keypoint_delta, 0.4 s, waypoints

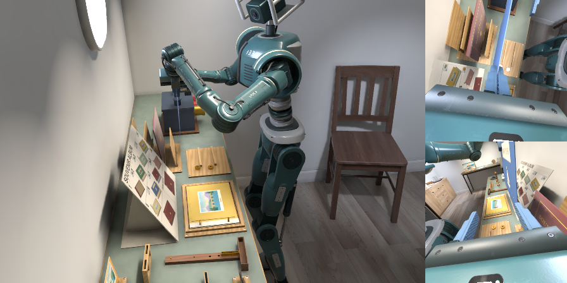R -138 633 1708, 10 17 -98, -99 0 -10, 75. L -164 535 1478, -5 87 50, 100 0 10, 1. Base. Camera 909, -2 45 89, 100 5 0

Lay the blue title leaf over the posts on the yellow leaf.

R500500500 L552518501497499501506499502
